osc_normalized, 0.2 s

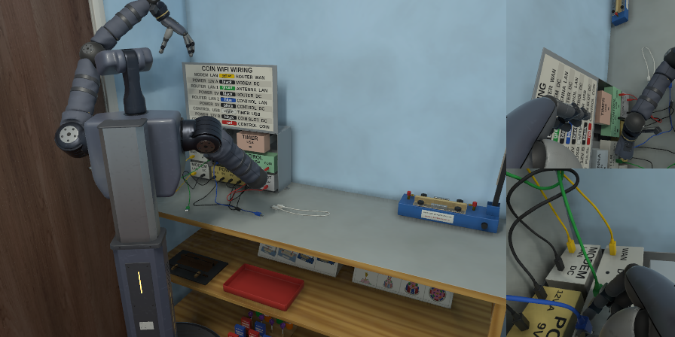R 657 -210 898, 61 -36 -71, 51 86 0, 3, tips 16 34 124, 16 59 125, 7 45 62, -10 43 56, -22 42 50. L 423 -93 1450, 15 16 -97, -13 98 15, 96, tips 15 12 123, 21 -106 124, 4 -106 125, -13 -107 122, -28 -104 102. Base. Camera -1350 -372 1599, 94 -1 -35, -2 -100 -3

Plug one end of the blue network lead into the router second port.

[0.011, 0.003, 0.008, 0.000, 0.000, 0.000, 1.00, 0.010, 0.035, -0.018, 0.006, -0.031, -0.020, 0.000, 0.000, 0.000, 0.000, 0.000, 0.000, 0.000, 0.000, 0.000, 0.000, 0.000, 0.000, 0.000, 0.000, 0.000, -1.00, 0.000, 0.000, 0.000, 0.000, 0.000, 0.000, 0.000, 0.000, 0.000, 0.000, 0.000, 0.000, 0.000, 0.000, 0.000, 0.000, 0.000, 0.000]
